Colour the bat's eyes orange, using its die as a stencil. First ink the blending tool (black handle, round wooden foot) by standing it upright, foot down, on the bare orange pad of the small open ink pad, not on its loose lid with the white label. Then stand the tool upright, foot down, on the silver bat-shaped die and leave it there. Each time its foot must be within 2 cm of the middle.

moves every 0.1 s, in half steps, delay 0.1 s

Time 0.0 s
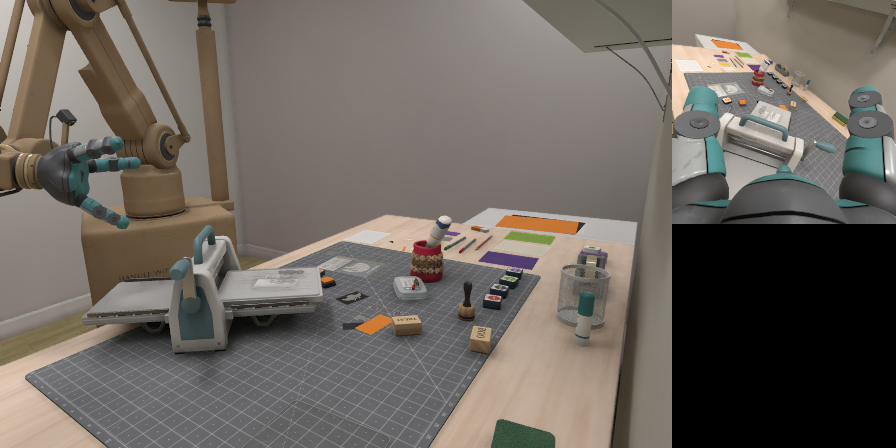C514 R404524437597512522520521404133t500420620i570540620m430540620e364441484

hold
R508500502t500504500i497498500m503498500
R522498502498502502500t500507500i494496500m506496500
R546498501496504506500t500510500i491495500m509495500
R570498503492506510500t500511499i491495499m509495499
R590498502490508514500t500511499i491495499m509495499
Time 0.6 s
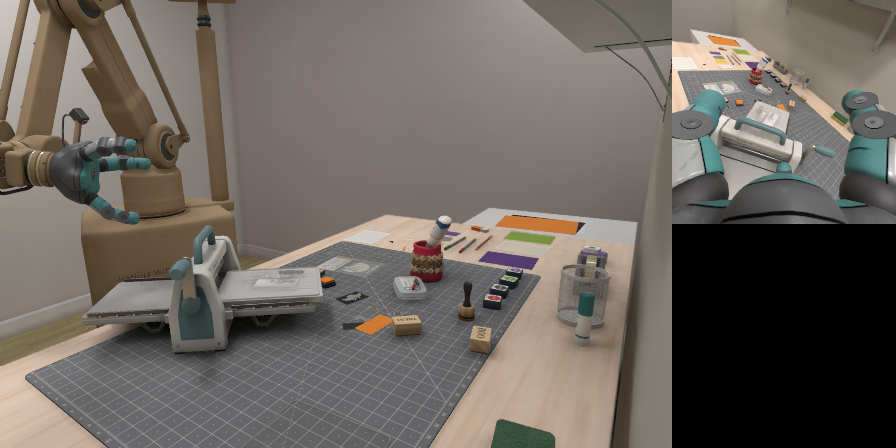C514 R411524437597515520517520403123t500428620i562536620m438536620e367440486

R600498502488510518500t500511499i491495499m509495499
R606498502488512520500t500511500i491495500m509495500
R608498504486512520500t500511500i490494500m510494500
R610498504486512518500t500512500i489494500m511494500
R610496504486512518500t500512500i490494500m510494500
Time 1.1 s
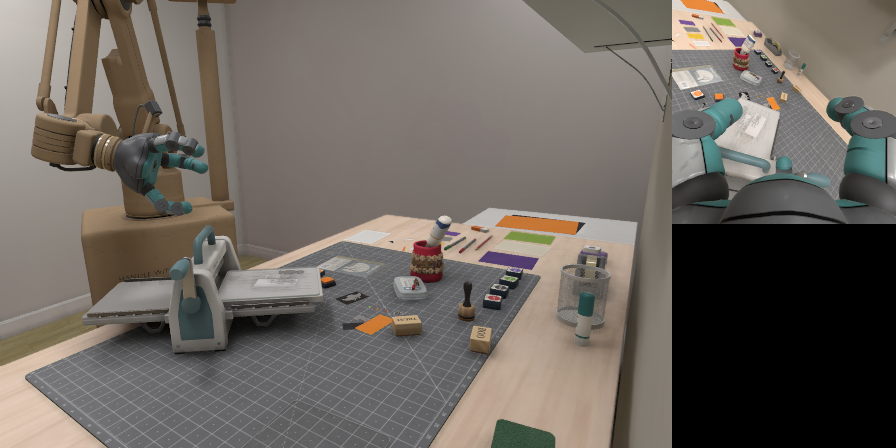C514 R438523437594532510507511401092t500444619i549528620m451528620e378434497

R610496502486512520500t500512500i490494500m510494500
R610498504486512520500t500511500i490494500m510494500
R608500504486512520500t500503499i495497499m505497499
R608500504488510520500t500511497i485491495m515491495
R610502506488510520500t500502500i499499500m501499500
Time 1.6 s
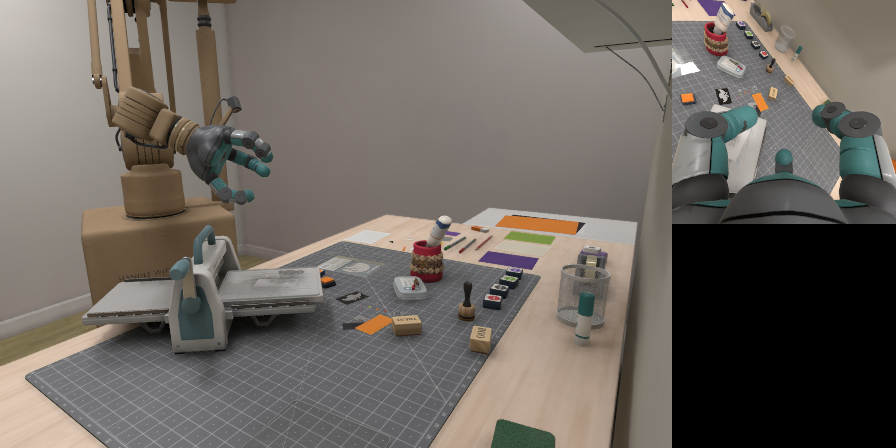C514 R466524438587549497496500400064t500458619i537521619m463521619e386430508

R610506506486510520500t500500501i499500500m501500500
R610510508486510520500t500506498i491495497m509495497
R608514508488510520500t500499501i501501501m499501501
R608518510488510520500t500504499i495497499m505497499
R608520510488508520500t500496502i505503502m495503502
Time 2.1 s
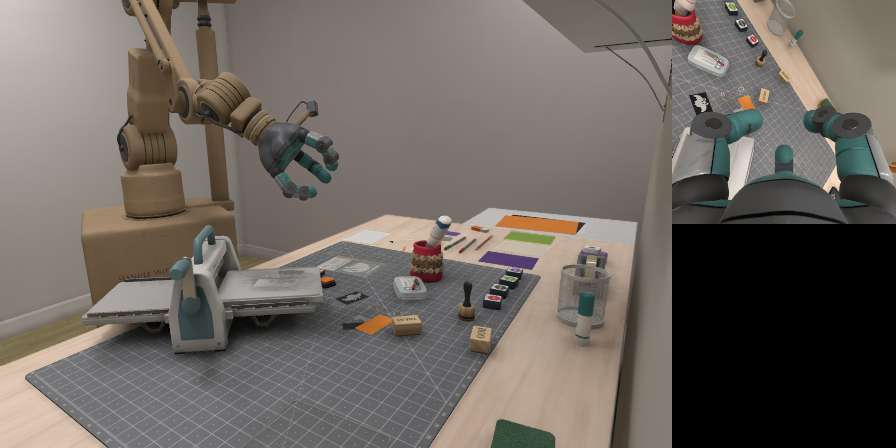C514 R494526439575564484489489401049t500464618i530517618m470517618e396431510

R608524512488508520500
R606530512488508522500
R602534514488508522500
R602538516490508520500
R600542518492508516500
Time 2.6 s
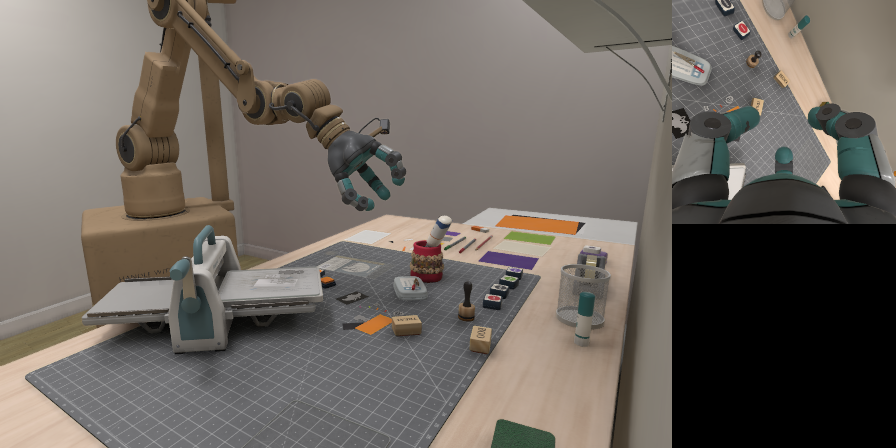C514 R521534442560575473486476404057t500461620i534520619m466520619e413438508

R596546520492506514500
R590550522494504510500
R586552522496502506500
R576550521498500504500
R562544517
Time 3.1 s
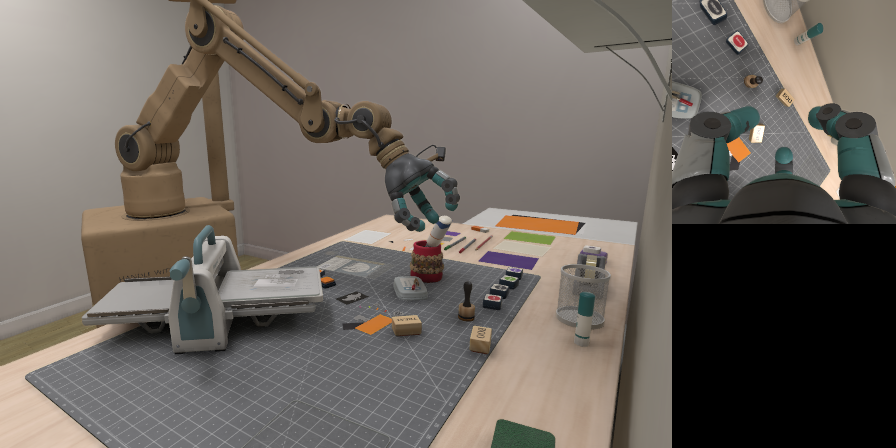C514 R546547447551579466484470406058t500461620i534520619m466520619e433452506

R544534513
R530524509500500500500
R516514506
R506504502
hold
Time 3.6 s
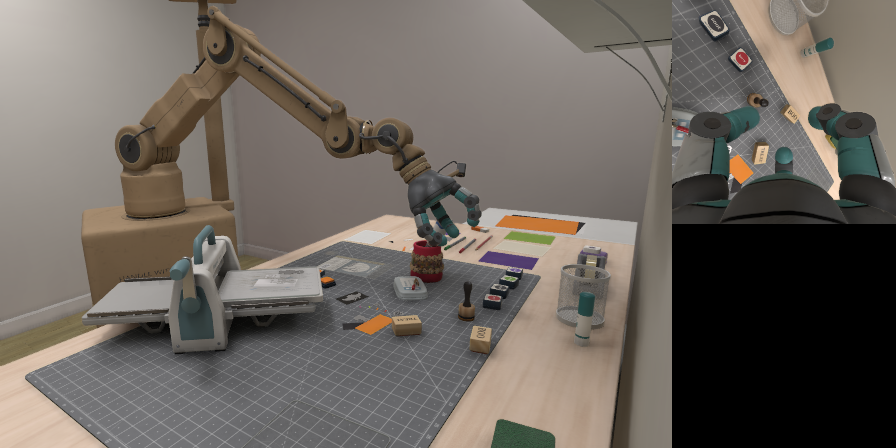C514 R555554450550580466485470406058t500461620i534520619m466520619e442462505

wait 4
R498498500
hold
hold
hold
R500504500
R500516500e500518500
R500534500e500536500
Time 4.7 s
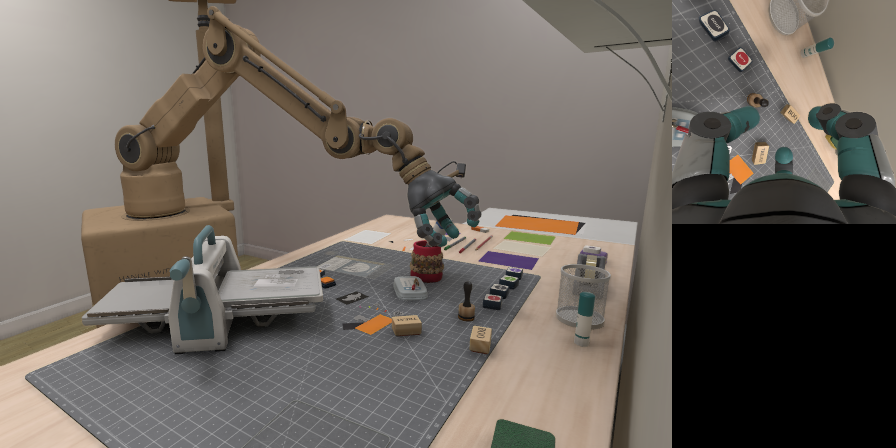C514 R555555449550579466485470406058t500461620i534520619m466520619e442462505

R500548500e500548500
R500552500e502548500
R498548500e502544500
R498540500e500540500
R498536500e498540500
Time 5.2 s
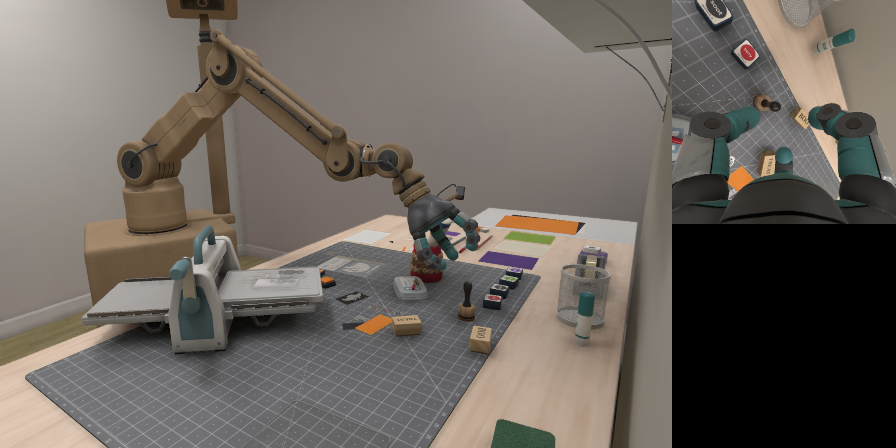C514 R555567449550579466485470406058t500461620i534520619m466520619e443473505

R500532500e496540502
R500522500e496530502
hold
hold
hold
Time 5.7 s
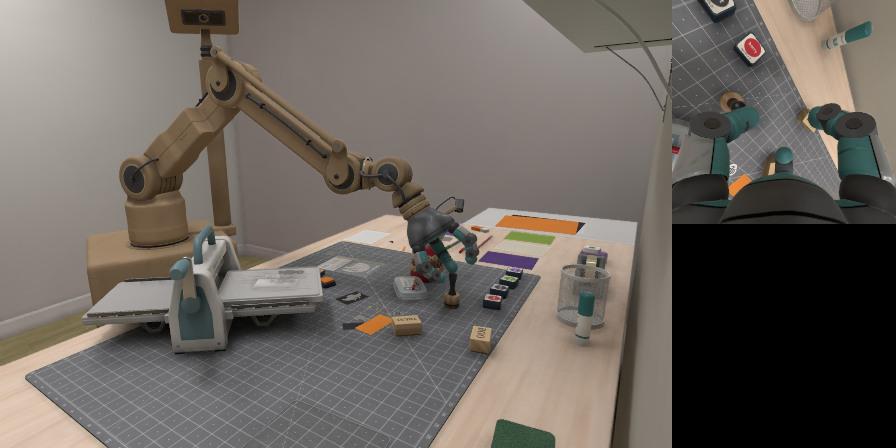C514 R555573449550579466485470406058t500461620i534520619m466520619e442481505

hold
hold
hold
R502496512500502500500t500504500i498499500m502499500
R506490524500504500500t500502500i499500500m501500500
R511488538500508500500t500504499i496497499m504497499
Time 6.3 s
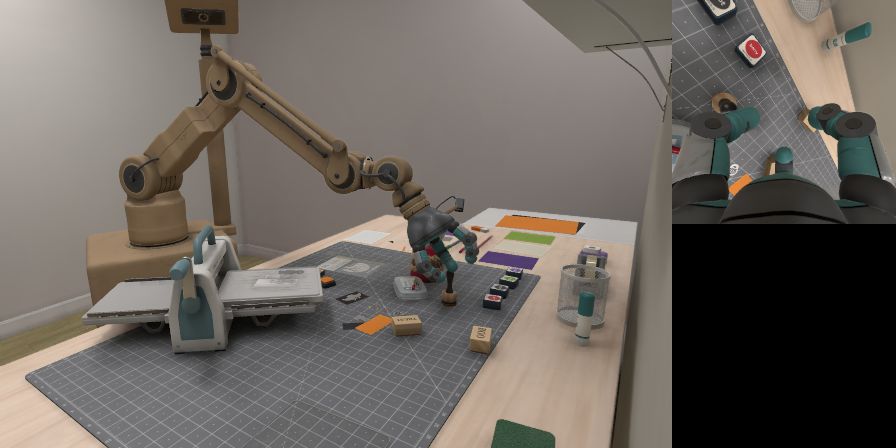C514 R555573451550580466484470406056t500462620i534519619m466519619e442481506

R513490546500510500500i498499500m502499500
R513502544500510500500i499500500m501500500
R511514536500508500500t500503499i497498499m503498499
R506532522500506500500t500500501i499499501m501499501
R504546512500506500500t500501500i498499500m502499500
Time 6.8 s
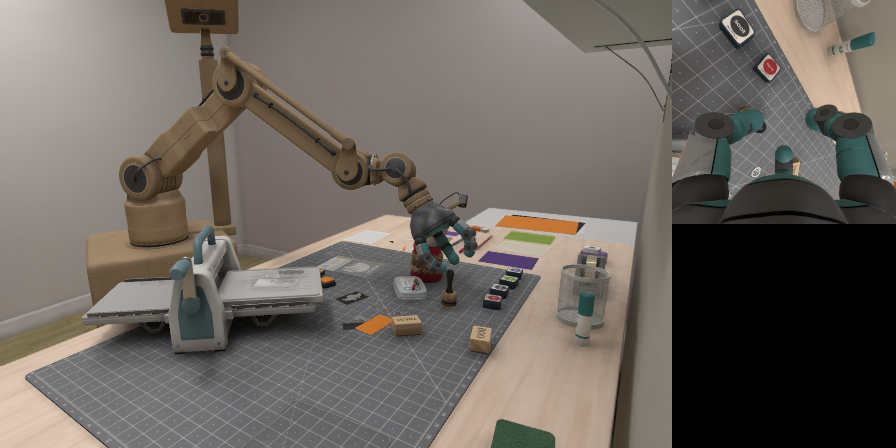C514 R558573461547580462477470408050t500466619i531518619m469518619e444481511

R502556504t500499501i500500501m499500501
R500556500m500500501
R498552500m500500501
R498544500m501500500
R500534500
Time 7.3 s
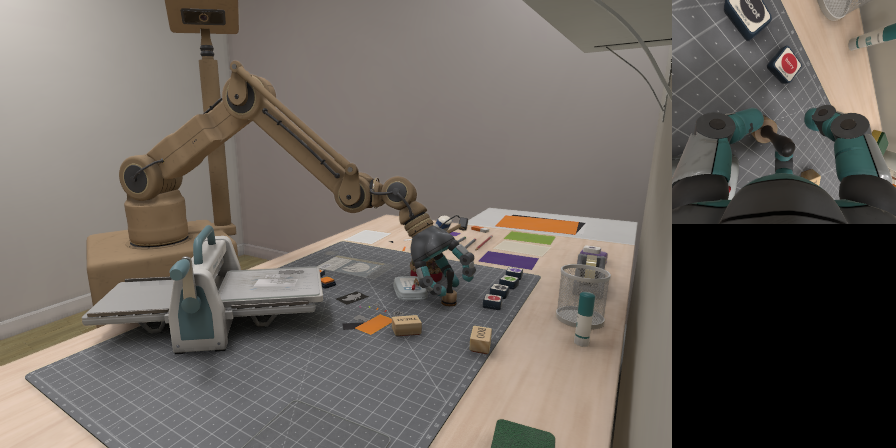C514 R559587461547579461475470408050t500465620i531518620m469518620e449488510

R500524500
hold
hold
R498498500
Rt500504500i497498500m503498500
R500500500t500507500i493496500m506496500
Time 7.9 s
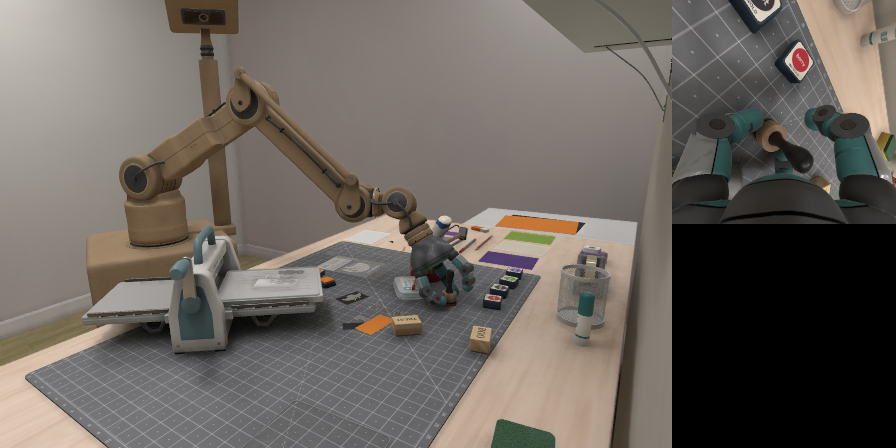C514 R559591461546580461475470408049t500465620i531518620m470517620e451491510

Rt500510500i491495500m509495500
Rt500502499i497498499m503498499
Rt500505498i493496497m507496497
Rt500507497i491495495m509495495
Rt500508497
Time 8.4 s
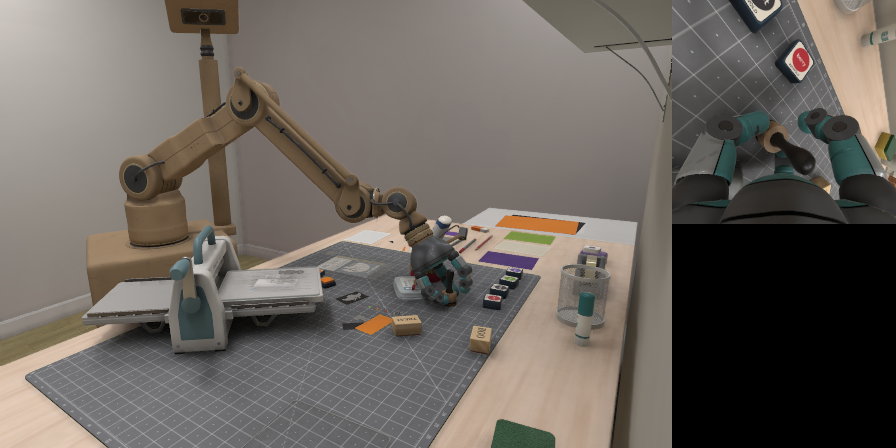C514 R559592461546580461475470408035t500471619i524514619m476514619e451492510

hold
hold
R498488500
R494474498
R488456494
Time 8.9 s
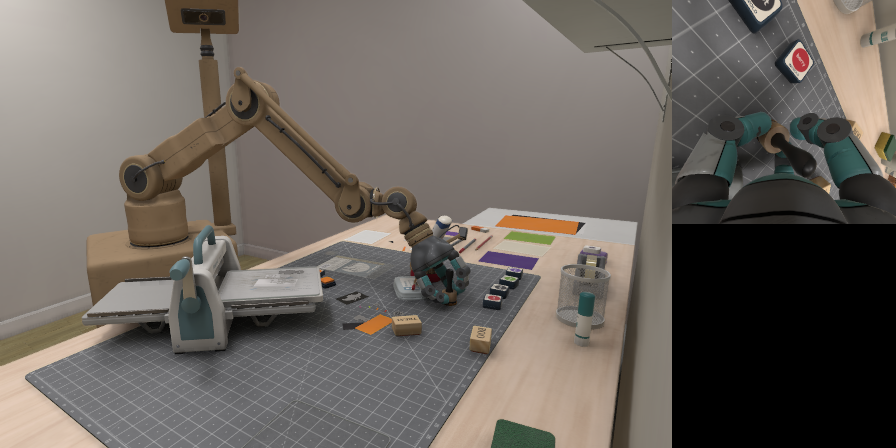C514 R559591461546580461475470408027t500474619i516509615m477513619e451491510

R482444490
R472440493500502500500
R462444499500504500500
R446456513500508500500
R428466525500512500500
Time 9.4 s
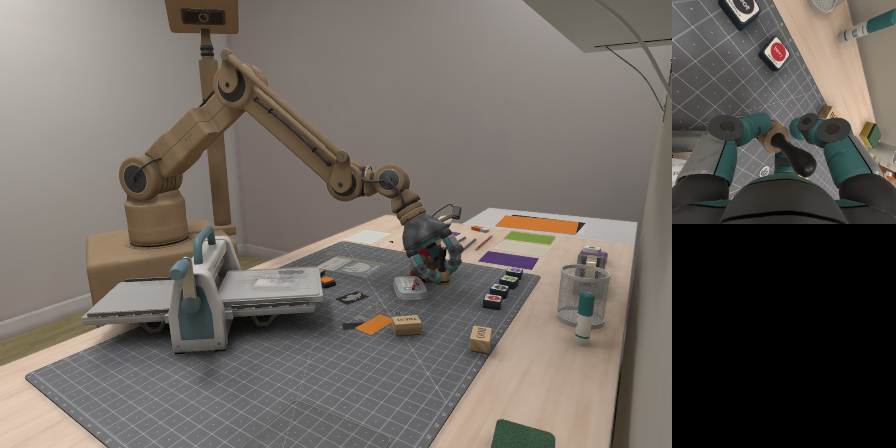C514 R553578460546580461474470408027t500474619i516509615m477513619e444480511

R415478540500516500500
R409488546500518500500
R407494550500520502500
R407498552500520502500
R407500552500520500500
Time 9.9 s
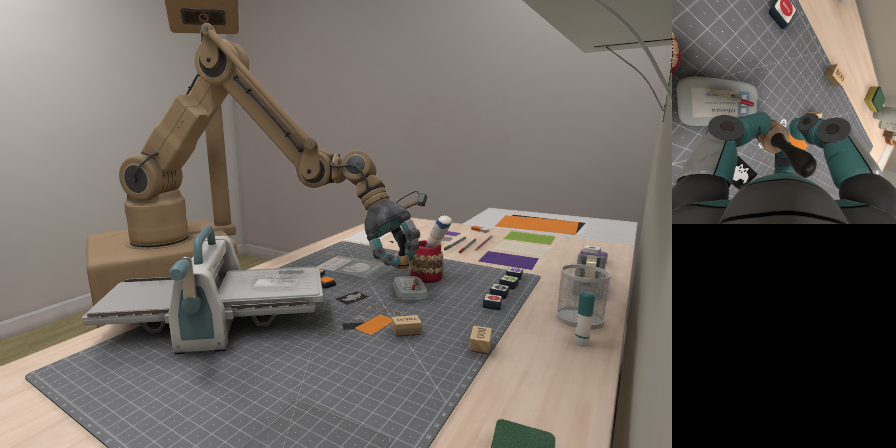C514 R532573470540580455461470413027t500474619i516509615m477513619e432467518

R409500552500520500500
R407500552500520502500
R409502552500516502500
R411508550500512502500
R417516546500508500500
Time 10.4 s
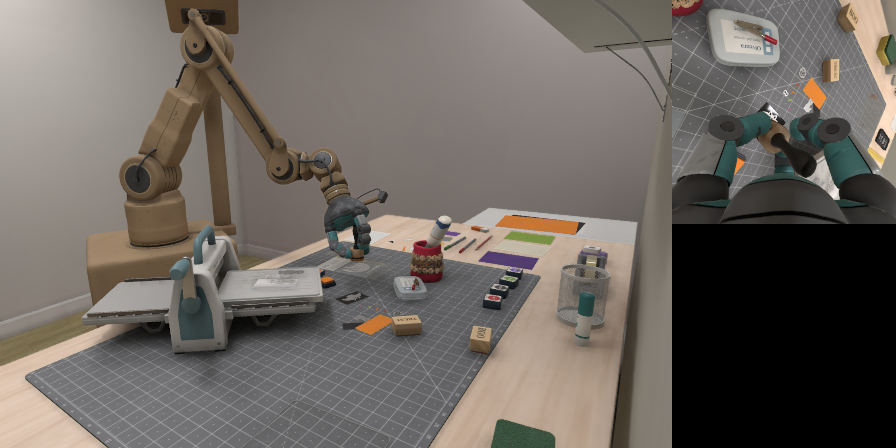C514 R508573483532579449448470420027t500474619i516509615m477513619e422458525

R433526537
R453534527
R474534517
R488528508
R494514502
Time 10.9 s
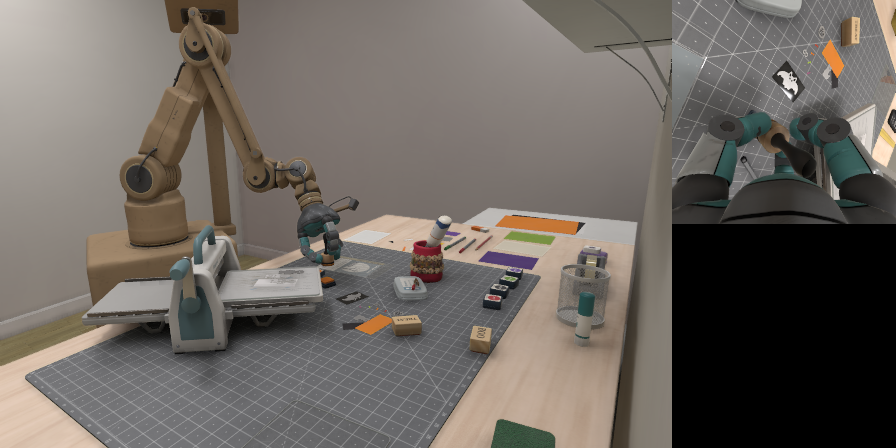C514 R493579492531579447445470422027t500474619i516509615m477513619e422458528

R498504500
hold
hold
hold
R500510500
R500522500
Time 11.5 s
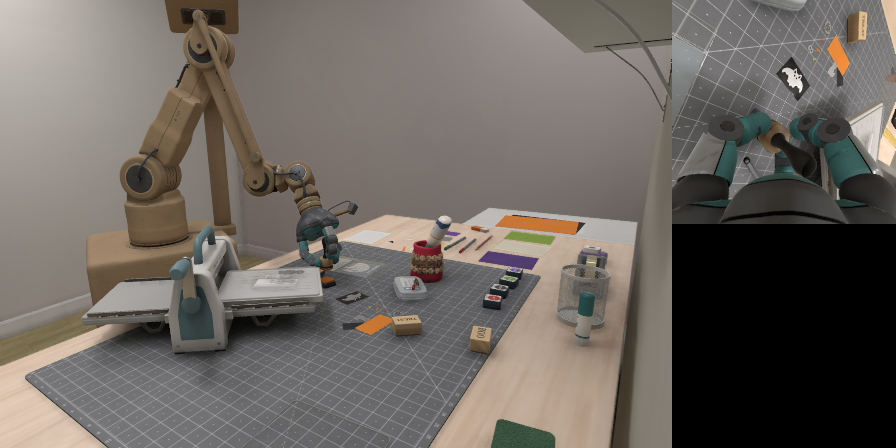C514 R492581492530579447445470422026t500474619i516509615m477513619e423459528

R502528502
R500528502
R500522502
R500516500
R500508500
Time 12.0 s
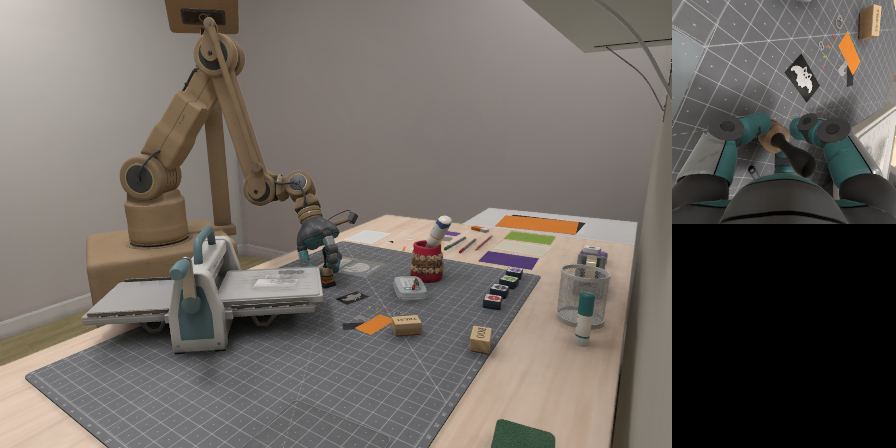C514 R492588493530579447445470422026t500474619i516509615m477513619e430463527

Rt500504498m506496497
Rt500501499m502499499
Rt500499500m499500500
Ri501501500
Rt500499500m499501500
Rt500499500i502501500
Rt500497500i503502501m497502500
Rt500495500i504502501m496503500
Rt500495500
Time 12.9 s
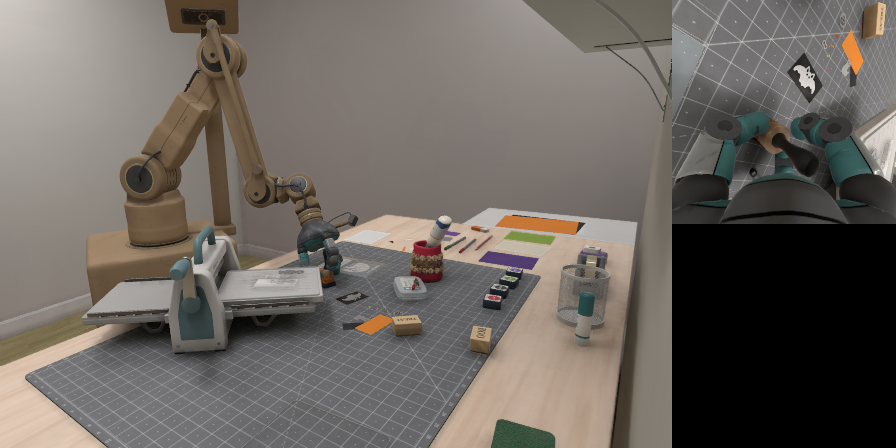C514 R492589493530580447445470422031t500471619i517510615m475514619e431464527

Rt500498500i506503502m498501500
Rt500499500i507504502
Ri507504503
hold
Ri504502501
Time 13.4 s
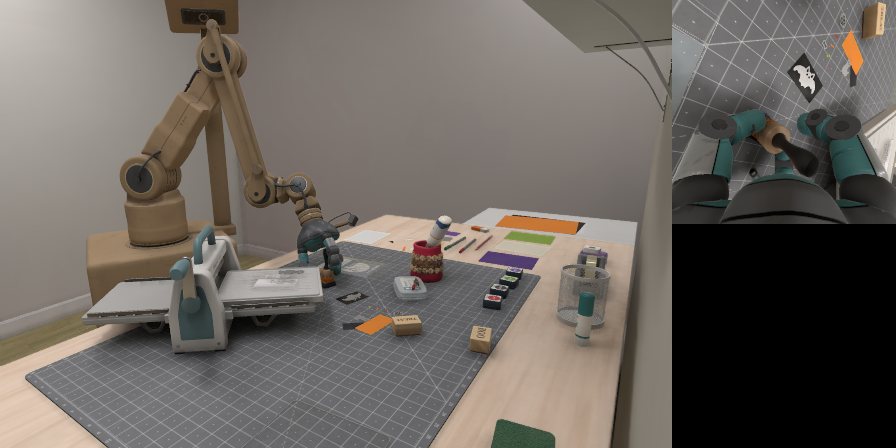C514 R492589493530579447445470422041t500467619i524514618m472516619e431464527

Ri502501501
hold
R498496498
R498492498t500501500i499500500m501499500
R498492498t500504500i496498500m504498500
Rt500508500
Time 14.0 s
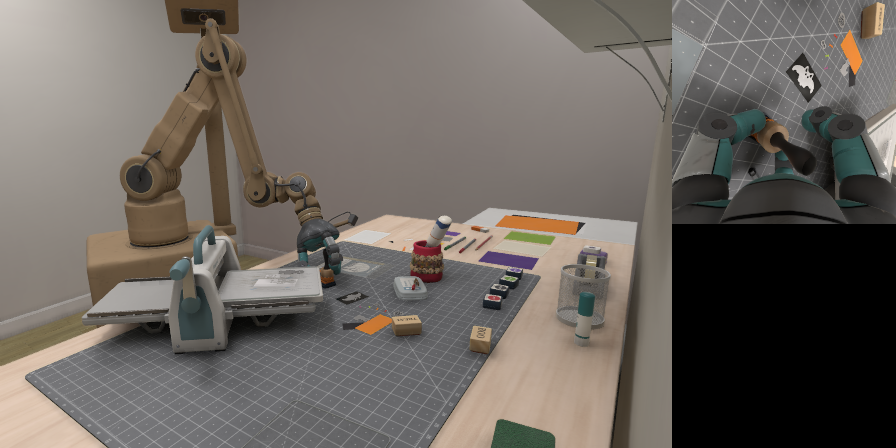C514 R492588492530580447445470422044t500467619i528516619m472516619e430463527

Rt500504500i496498500m504498500
Rt500504500i496498500m504498500
Rt500499500i496498500m501500500
Rt500501499i498499499m502499499
Rt500504498i496498497m505497497
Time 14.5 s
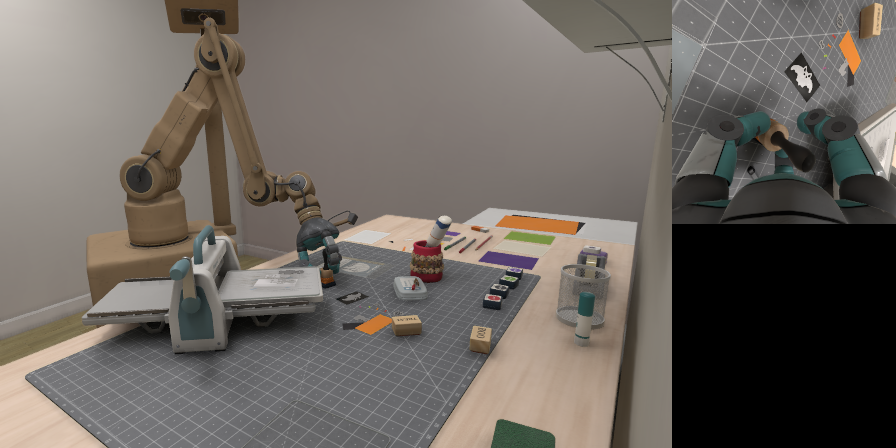C514 R492588492530579447445470422034t500473620i523513620m476514620e430463527

Rt500507497i494496495m508495495
hold
R500498500
R500488500i498499499
R500476498
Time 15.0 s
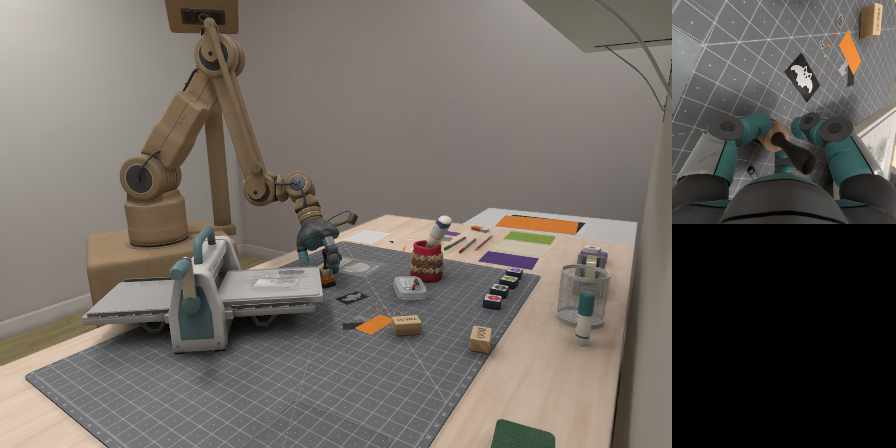C514 R492588492530579447445470422027t500474619i517510615m477513619e430463527

R504464494502502500500
R508456488502504500500
R514458480500508500500
R519466474498510500500
R527476465498512500500
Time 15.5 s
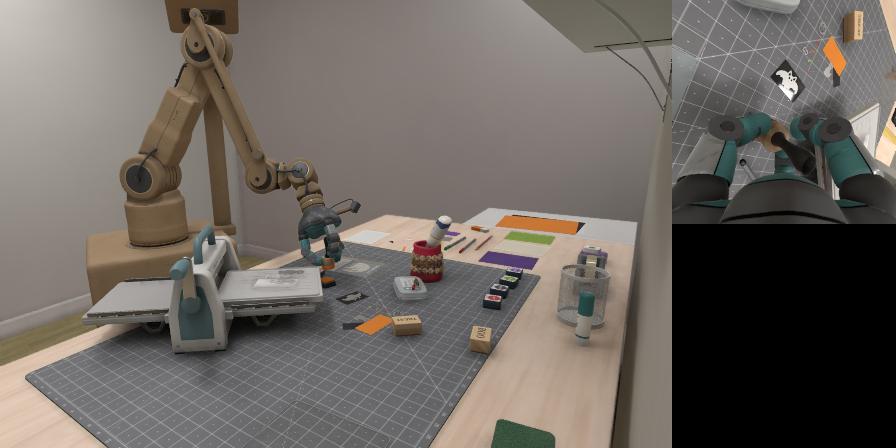C514 R494579490528580447443470424027t500474619i516509615m477513619e422458527

R531484457500514500500
R535494453500514500500
R537504451500514500500
R533512455498514498500
R527520463498510498500
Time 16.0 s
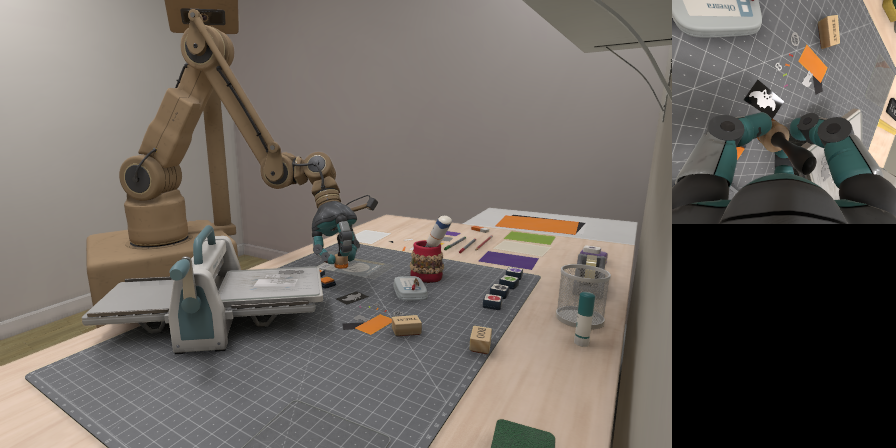C514 R502576479521580444434470431027t500474619i516509615m477513619e424460524

R521530474500506500500
R516536482500504500500
R508534490
R502526496
R500514500
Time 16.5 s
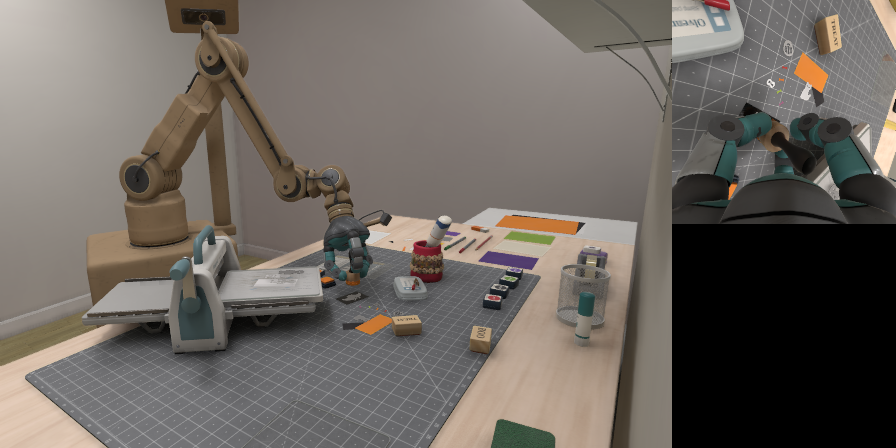C514 R507583472518580442430470436027t500474619i516509615m477513619e433467520

hold
hold
hold
R500508500
R500516500
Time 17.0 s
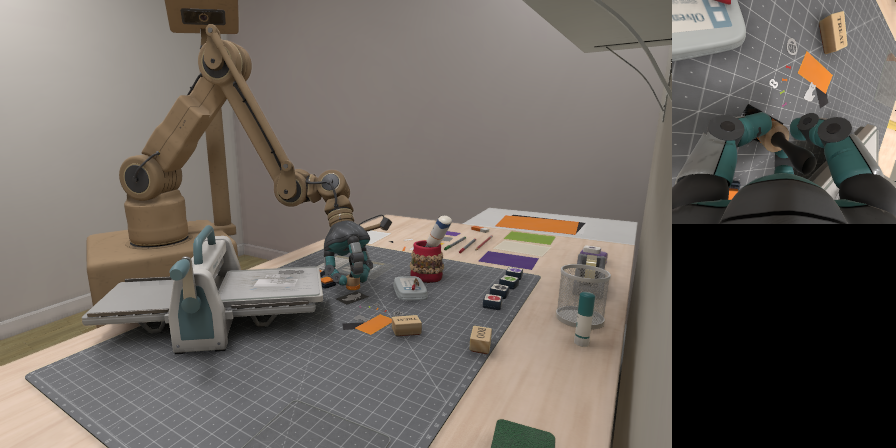C514 R507585472518580442430470436027t500474619i516509615m477513619e434468519

R500522502
R500520502
R500518502
R502512502
R500506502
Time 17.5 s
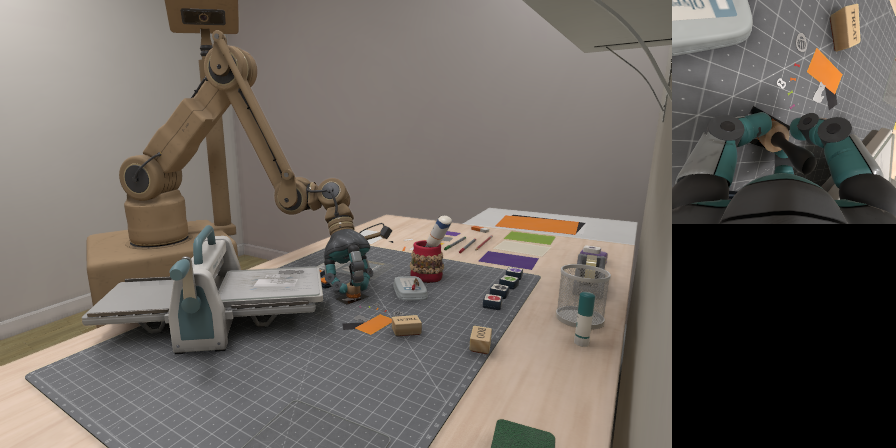C514 R507591472518580442430470436027t500474619i516509615m477513619e438471519

hold
R500500500
hold
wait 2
Rt500503499m504498498
Rt500499500m501500500
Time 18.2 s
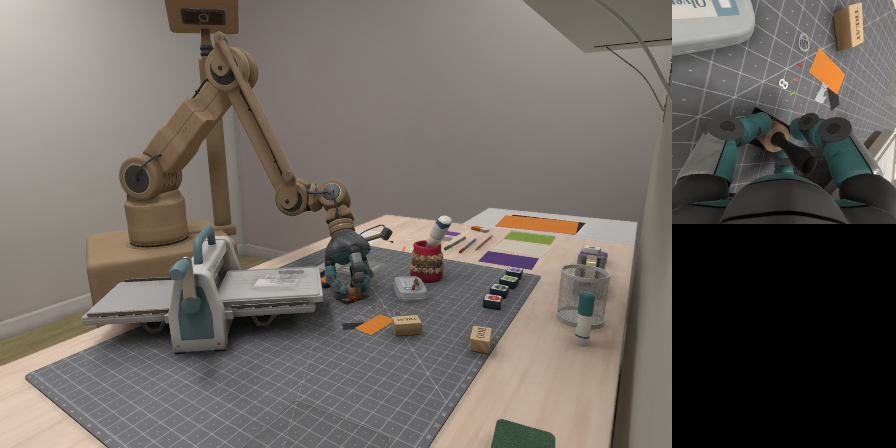C514 R507591473518580442430470436027t500474619i516509615m477513619e438472519

Ri501500500m499500500
hold
Rt500499499i502501500m499501499
Rt500499500m499501500
Rt500496500i504502501m496502500
Rt500496500m496502500
Ri504502501m497502500
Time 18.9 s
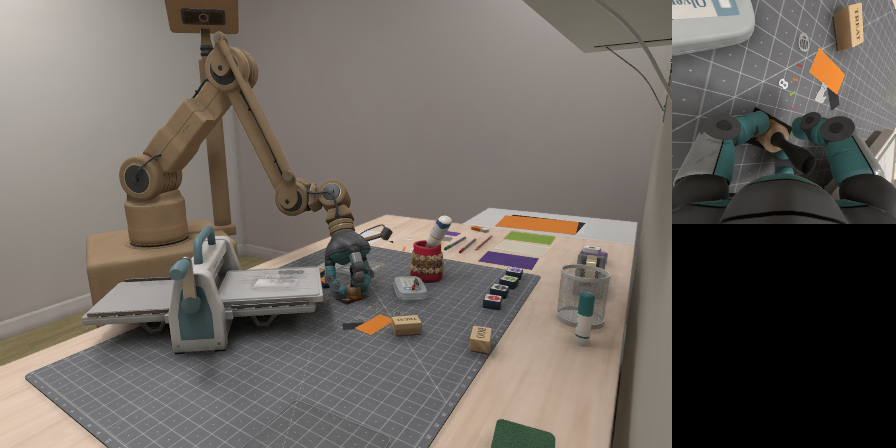C514 R507591473518580443430470436033t500471619i518511615m474515619e438472519

Rt500498500i506503502m499501500
R500494500t500496501i509505503m497501501
R498482500t500493501i511507503m495503500
R498466502t500492501i511506503m493504501
R498450504i508505502
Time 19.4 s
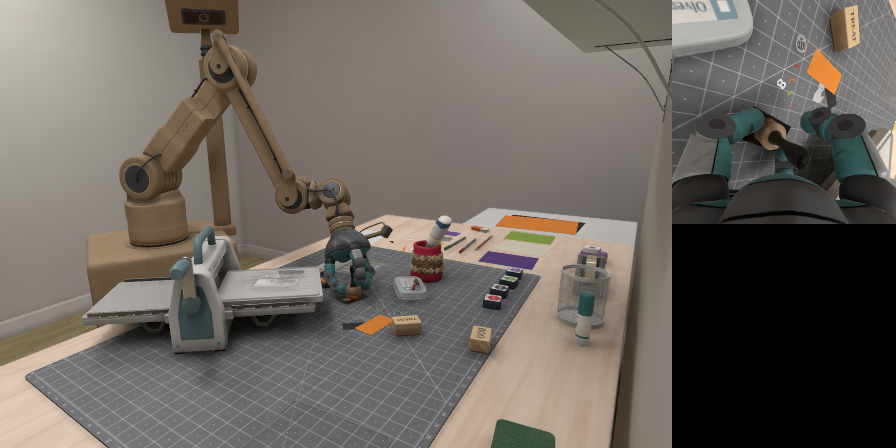C514 R507589473518580443430470436048t500464619i528516618m470518619e437471519

R496442508
R494438516m498501500
R490438524i502501500
R489440534
R487444540
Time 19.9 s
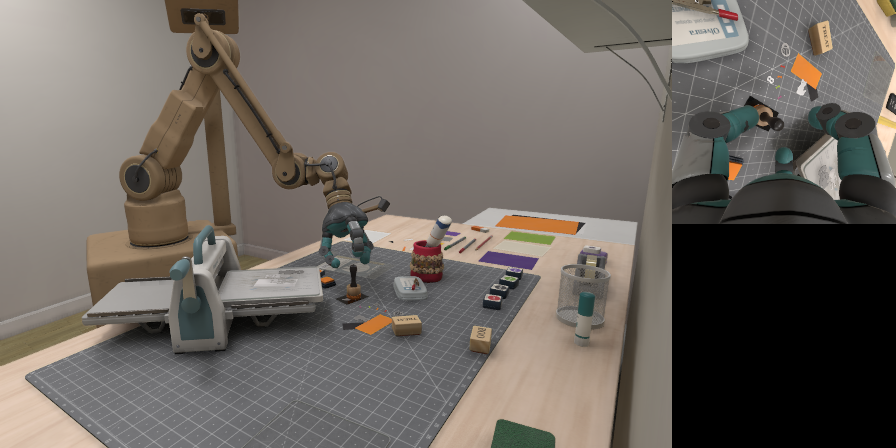C514 R506574477518580443430470436059t500460620i534520620m465520620e427462523

R485448542
R487458536
R491470526
R494482516
hold
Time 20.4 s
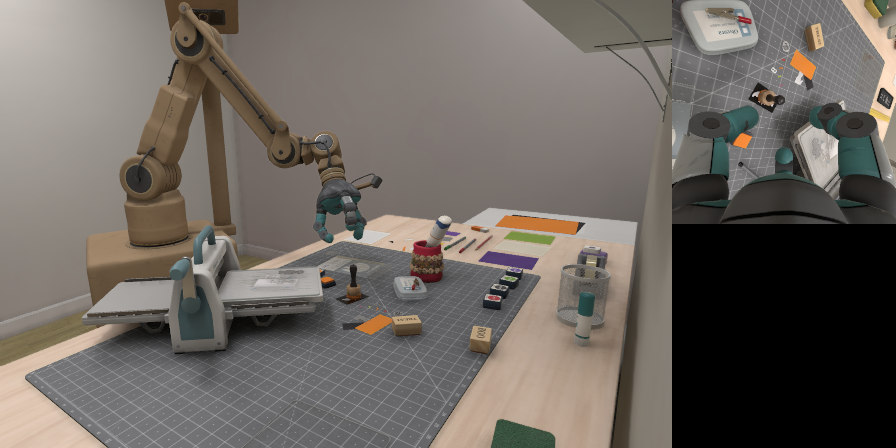C514 R503563486518580442430470436060t500460620i535520620m465520620e416455528

hold
hold
hold
hold
hold
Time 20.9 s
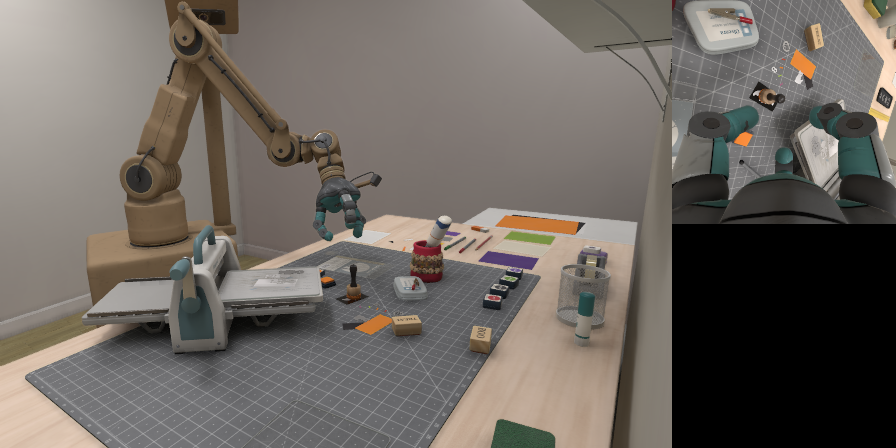C514 R503563486518580442430470436060t500460620i535520620m465520620e415454529

hold
hold
hold
hold
hold
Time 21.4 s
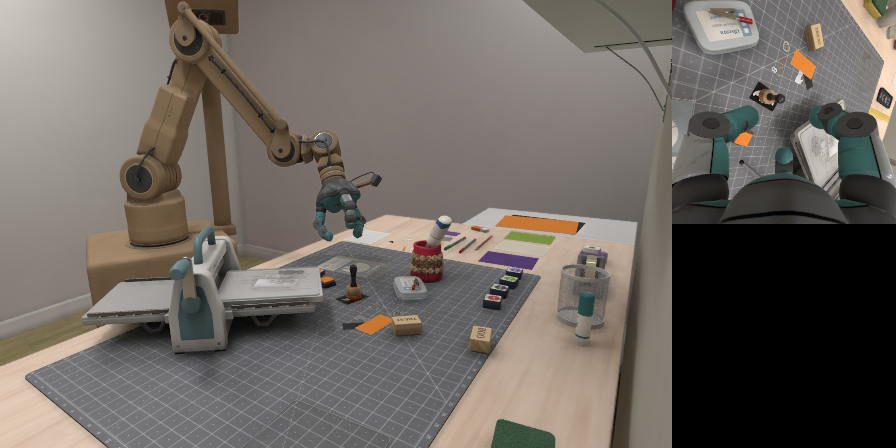C514 R503563486518580442430470436060t500460620i535520620m465520620e415454529

done
